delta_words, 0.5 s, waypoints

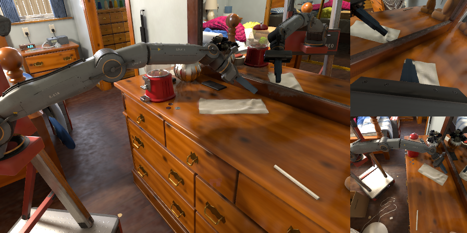R 343 432 984, 78 62 -6, -9 1 -100, 0. Camera 1328, -2 49 87, 100 4 0

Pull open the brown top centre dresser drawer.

R left 13 up 9 away 12 tipaway 0
